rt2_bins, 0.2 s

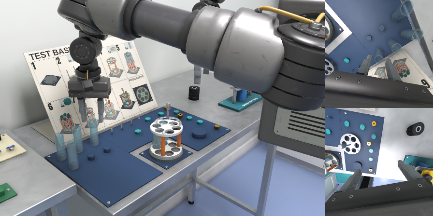R 450 -210 144, 0 0 -100, 21 -98 0, 104. L 626 142 74, 0 0 -100, 85 52 0, 40. Base. Camera -13 726 492, 51 -76 -42, -83 -56 1

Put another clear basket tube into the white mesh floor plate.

0 128 128 128 128 128 128 14 128 128 125 128 128 128 163 128 128 128
